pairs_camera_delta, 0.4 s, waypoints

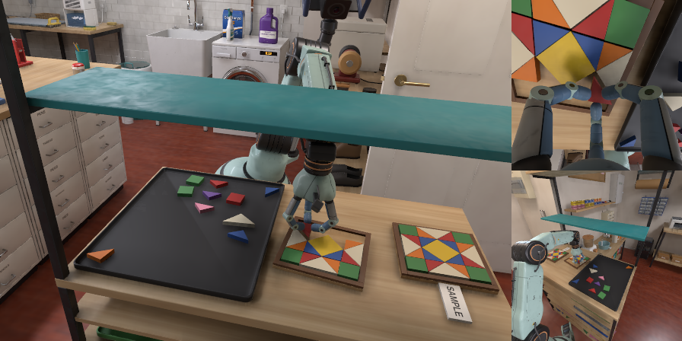R 118 130 868, -8 88 46, -82 -32 48, 18, tips 0 -18 132, 15 8 133, -15 8 133. Base. Camera 547, 4 -88 -47

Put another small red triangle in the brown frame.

position x=+0 y=+7 z=+4 grip=-15 thumb thumb_x=+0 thumb_y=+5 thumb_z=-3 index index_x=-9 index_y=-4 index_z=-6 middle middle_x=+10 middle_y=-2 middle_z=-5 | base forward=+1 left=+1 turn_left=-0.1
